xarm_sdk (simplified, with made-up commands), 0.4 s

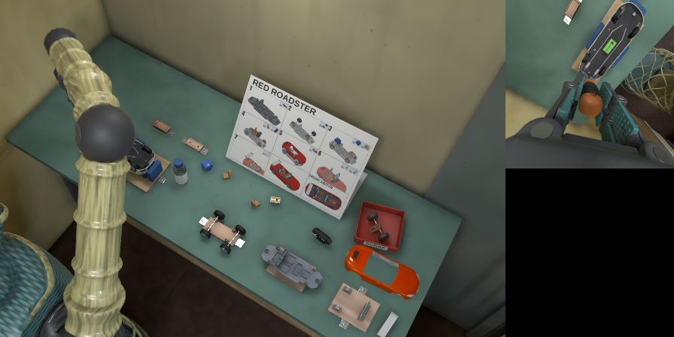R 631 211 1007, -2 -1 -100, -96 -27 2, 28. Camera -39 -687 2355, 45 22 -87, 47 -88 1
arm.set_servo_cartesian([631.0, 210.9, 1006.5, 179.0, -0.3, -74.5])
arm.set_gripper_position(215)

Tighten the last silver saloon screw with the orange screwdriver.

arm.set_servo_cartesian([631.2, 209.1, 1012.1, 179.1, -0.4, -32.0])
arm.set_gripper_position(147)
